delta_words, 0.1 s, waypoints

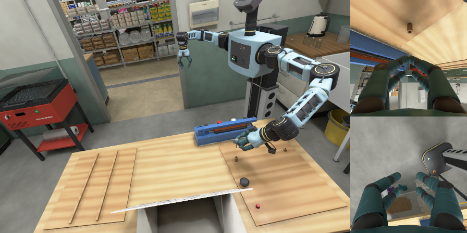R 7 533 1375, 0 100 0, 99 0 -17, 30, tips 19 -23 131, 19 23 131, -19 24 131, -19 -24 131. L 214 628 583, -54 71 45, -65 0 -76, 0, tips 18 6 131, 19 -7 131, -19 -14 131, -19 14 131. Base. Camera 770, -9 60 80, 99 14 0

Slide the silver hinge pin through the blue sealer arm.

R right 0 tipaway 0 open 1i500501499m500500500 L left 7 up 26 away 16 tipnear 4 cw 3 tipright 4 open 1t500497499i500505498m500504499r500496499 B500500500
